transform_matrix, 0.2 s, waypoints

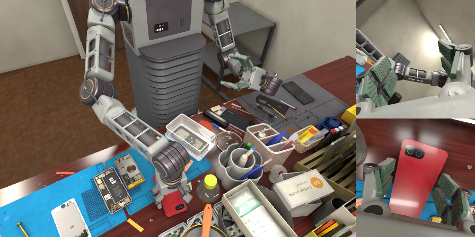R 709 -298 771, -3 0 -100, -11 -99 0, 80. L 498 50 1024, -15 -85 50, -42 51 75, 86. Camera 999 -431 1505, -59 32 -74, 46 89 1
right matrix: 0.993 -0.109 -0.033 0.709 -0.109 -0.994 -0.001 -0.298 -0.033 0.004 -0.999 0.771; gripper: 0.080
left matrix: 0.896 -0.419 -0.147 0.498 0.098 0.510 -0.854 0.050 0.433 0.751 0.498 1.024; gripper: 0.086

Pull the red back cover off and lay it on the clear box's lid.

right gripper: 0.070
left matrix: 0.896 -0.418 -0.147 0.498 0.098 0.511 -0.854 0.050 0.433 0.751 0.499 1.024
